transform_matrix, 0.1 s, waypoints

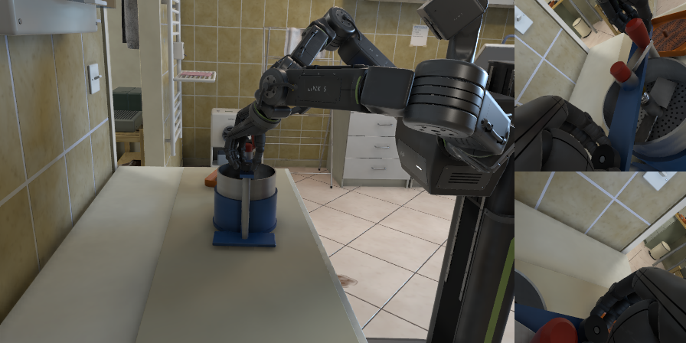R 536 -58 997, 1 0 -100, 89 -45 1, 21, tips 12 23 104, 18 57 105, 3 56 104, -11 54 102, -24 56 92. L 534 140 998, 0 1 -100, -71 70 1, 20, tips 14 -24 104, 18 -56 106, 3 -57 105, -11 -52 103, -24 -53 92. Base. Camera 538 997 1275, -3 -95 -32, -100 1 4
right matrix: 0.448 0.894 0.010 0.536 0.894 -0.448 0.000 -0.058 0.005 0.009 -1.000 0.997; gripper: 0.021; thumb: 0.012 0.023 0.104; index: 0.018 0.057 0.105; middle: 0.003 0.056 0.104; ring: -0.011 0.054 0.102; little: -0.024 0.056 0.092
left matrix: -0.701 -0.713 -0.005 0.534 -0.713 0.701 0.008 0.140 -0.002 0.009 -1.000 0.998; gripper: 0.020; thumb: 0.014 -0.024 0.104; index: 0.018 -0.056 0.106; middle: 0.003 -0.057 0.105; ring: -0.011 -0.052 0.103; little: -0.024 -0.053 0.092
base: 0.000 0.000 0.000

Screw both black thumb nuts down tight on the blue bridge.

right matrix: 0.533 0.846 0.018 0.537 0.846 -0.533 -0.014 -0.059 -0.002 0.022 -1.000 0.998; gripper: 0.006; thumb: 0.015 0.042 0.098; index: 0.017 0.049 0.103; middle: 0.003 0.053 0.103; ring: -0.011 0.052 0.102; little: -0.023 0.054 0.092
left matrix: -0.768 -0.641 -0.001 0.536 -0.641 0.768 -0.007 0.141 0.005 -0.005 -1.000 0.998; gripper: 0.005; thumb: 0.013 -0.041 0.099; index: 0.017 -0.046 0.103; middle: 0.004 -0.051 0.103; ring: -0.011 -0.051 0.103; little: -0.023 -0.053 0.092
base: 0.000 0.001 0.000
